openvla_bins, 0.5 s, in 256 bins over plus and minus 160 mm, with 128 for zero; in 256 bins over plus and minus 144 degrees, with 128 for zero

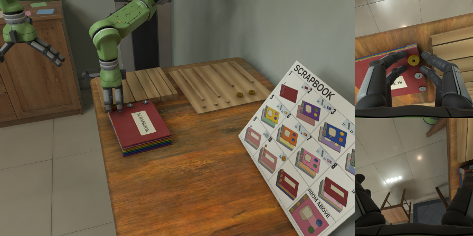R -491 -175 1011, 0 81 59, 100 -2 3, 126, tips 18 -100 127, 18 103 129, -18 101 129, -18 -103 128. L -217 -46 1063, 0 81 59, -10 -59 80, 31, tips 18 23 147, 18 -24 146, -18 -23 147, -18 23 147. Base. Camera 654, 0 -81 -59

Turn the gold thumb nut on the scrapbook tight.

128 128 128 128 128 128 255 128 128 128 128 128 128 128 128 128 128 128 128 137 128 129 128 128 128 62 128 128 128 128 128 128 128 128 128 128 128 128 128 128 128
